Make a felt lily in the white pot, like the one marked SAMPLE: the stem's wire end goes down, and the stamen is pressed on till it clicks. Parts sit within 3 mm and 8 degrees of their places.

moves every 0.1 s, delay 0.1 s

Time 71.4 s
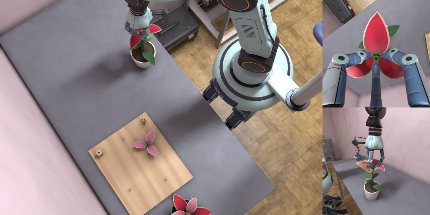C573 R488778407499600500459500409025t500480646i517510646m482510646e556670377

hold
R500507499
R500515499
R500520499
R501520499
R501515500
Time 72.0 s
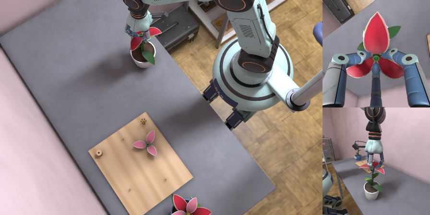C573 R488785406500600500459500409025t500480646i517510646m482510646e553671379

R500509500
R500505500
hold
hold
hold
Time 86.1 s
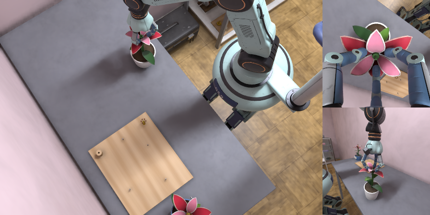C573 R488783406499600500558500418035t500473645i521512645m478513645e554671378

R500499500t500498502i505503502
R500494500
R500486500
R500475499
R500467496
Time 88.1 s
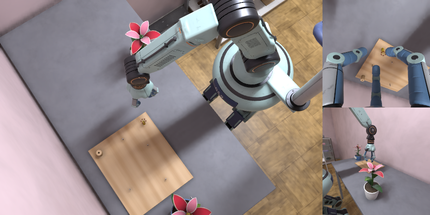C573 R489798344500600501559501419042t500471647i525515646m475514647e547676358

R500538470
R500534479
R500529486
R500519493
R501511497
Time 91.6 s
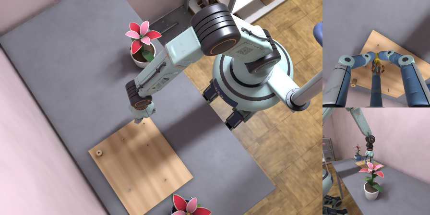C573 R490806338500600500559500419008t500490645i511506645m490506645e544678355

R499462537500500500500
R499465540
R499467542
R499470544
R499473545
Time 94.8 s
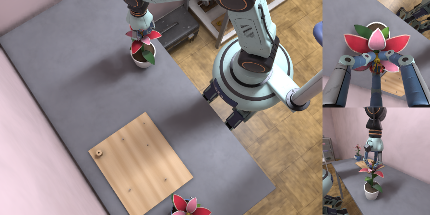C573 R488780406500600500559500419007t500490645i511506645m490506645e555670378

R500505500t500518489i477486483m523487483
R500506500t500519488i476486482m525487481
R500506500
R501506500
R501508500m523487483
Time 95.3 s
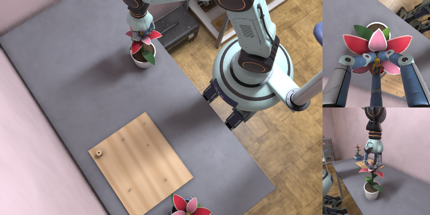C573 R488782406499600500559500419005t500491644i511506644m491505644e554671378

R500509500
R500509500
hold
hold
R500504499
R500499499
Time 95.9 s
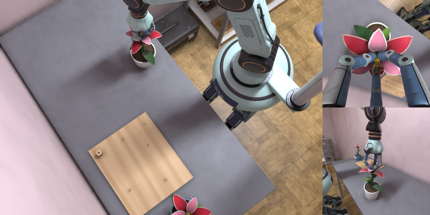C573 R488782406500600500559500419005t500491645i510506644m491505644e554671378

R500499500
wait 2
Rt500514492i481490488m518490488
Rt500505498i493496497m507496497
Rt500499500i501500500m499500500
Rt500497500i503501500m497502500
Rt500495499i504502499m496502499
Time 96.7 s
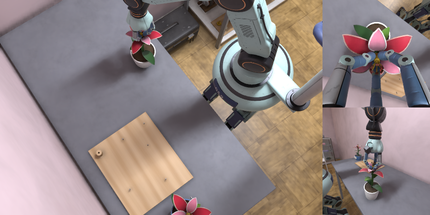C573 R488781406500600500559500419009t500489645i512506645m489506645e554671378

Rt500485500i512508500m488507500
Rt500486501i512507501m488507501
Ri508505502m491506502
hold
Rt500499501
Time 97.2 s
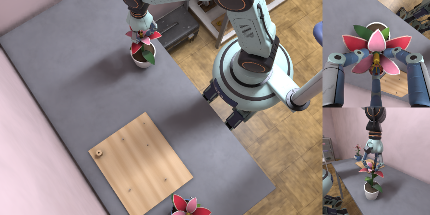C573 R488782406500600500559500419038t500473646i524513646m477513646e554671378

hold
hold
R500493500
R500485500
R500474500
R501465498500501500500
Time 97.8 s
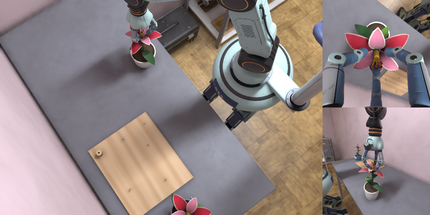C573 R488775406500600500559500419038t500473647i524513646m477514646e557669377

R506465492500506500500
R511469485500512500500
R516476477500517499500
R519483473500518499500
R521488470500518500500
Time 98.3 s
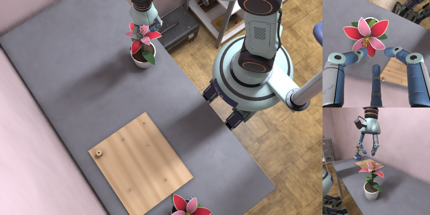C573 R496759395499600501535501406038t500473647i524513646m477514646e571665371

R521492470499518500500
R520494472499517499500
R517496476499514499500
R512498482499509499500
R507499489499504500500
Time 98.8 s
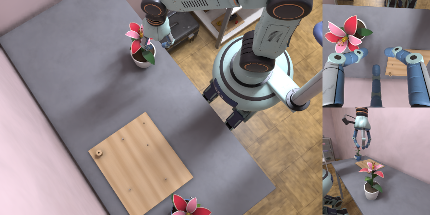C573 R505757383500600500511501401038t500473647i524513646m477514646e584664368

hold
R501500499
R500500500500500499500
hold
hold
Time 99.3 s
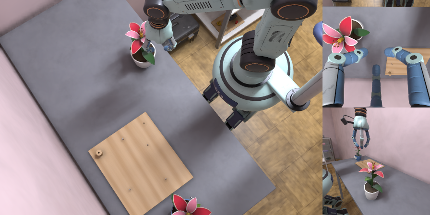C573 R506757382500600500510500401038t500473647i524513646m477514646e585664368

hold
hold
hold
hold
hold
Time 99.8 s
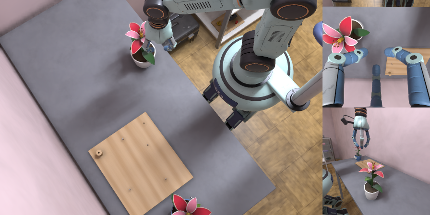C573 R506757382500600500510500401038t500473647i524513646m477514646e585664368

hold
hold
hold
hold
hold
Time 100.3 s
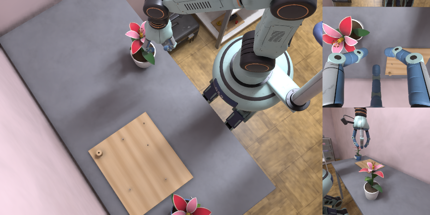C573 R506757382500600500510500401038t500473647i524513646m477514646e585664368

done
